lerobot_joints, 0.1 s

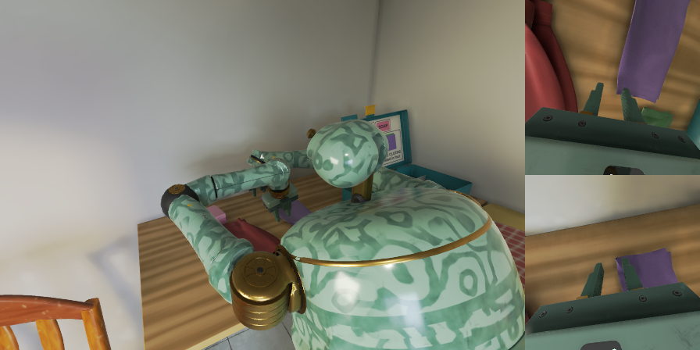R joints 125 -8 -103 48 -129 90 -153, 762 24 47, 51 -11 -85, 5 -99 16, 33. L joints 125 24 -90 113 114 -95 123, 546 17 47, 27 -18 -95, 4 -98 19, 33. Torso joints 86. Base. Camera -156 337 544, 86 -32 -40, -37 -92 -8
{"right_j1.pos": 124.9, "right_j2.pos": -7.8, "right_j3.pos": -102.7, "right_j4.pos": 48.2, "right_j5.pos": -128.5, "right_j6.pos": 89.7, "right_j7.pos": -152.9, "right_grip.pos": 30, "left_j1.pos": 125.0, "left_j2.pos": 23.9, "left_j3.pos": -90.0, "left_j4.pos": 112.9, "left_j5.pos": 114.1, "left_j6.pos": -95.4, "left_j7.pos": 122.9, "left_grip.pos": 30, "t1.pos": 86.3, "forward.pos": 0.0, "left.pos": 0.0, "turn_left.pos": 0.0}

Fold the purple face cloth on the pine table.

{"right_j1.pos": 125.7, "right_j2.pos": -5.7, "right_j3.pos": -101.1, "right_j4.pos": 50.7, "right_j5.pos": -127.8, "right_j6.pos": 89.3, "right_j7.pos": -151.8, "right_grip.pos": 30, "left_j1.pos": 128.5, "left_j2.pos": 21.2, "left_j3.pos": -91.3, "left_j4.pos": 110.7, "left_j5.pos": 118.8, "left_j6.pos": -98.5, "left_j7.pos": 123.9, "left_grip.pos": 30, "t1.pos": 86.3, "forward.pos": 0.0, "left.pos": 0.0, "turn_left.pos": 0.0}
